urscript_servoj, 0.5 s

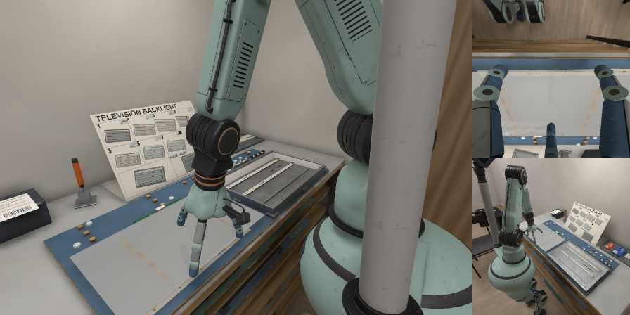R joints -40 18 143 -49 12 28, 241 194 64, 12 0 -99, 50 87 6, 142, tips 0 -82 147, 71 41 147, -71 41 147. Torso joints 287. Base. Camera -83 498 440, 58 -73 -37, -78 -62 1
servoj([-0.6977, 0.3196, 2.4937, -0.8611, 0.2074, 0.4872])
rq_move(0)
set_thumb([0.000, -0.082, 0.147])
set_index([0.071, 0.041, 0.147])
set_middle([-0.071, 0.041, 0.147])
set_torso([0.287])
set_base([0.000, 0.000, 0.0000])

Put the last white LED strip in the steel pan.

servoj([-0.6810, 0.3951, 2.4858, -1.1695, 0.1671, 0.7843])
set_base([0.000, 0.000, 0.0001])
